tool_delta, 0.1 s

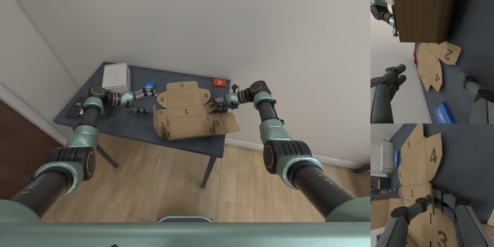R 148 629 549, -70 66 25, 70 70 11, 0, tips 0 -7 144, 12 7 146, -12 7 146. L -172 594 540, 83 47 30, -44 88 -16, 104, tips 0 61 145, 12 -60 147, -12 -61 147. Base. Head 0 55. Camera 1444, 0 82 57, 100 0 0

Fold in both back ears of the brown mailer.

R495497497503509494500t500527483i500477488m500479488 L500500500500500500499t500500500i500500500m500500501 B500500500 E500500
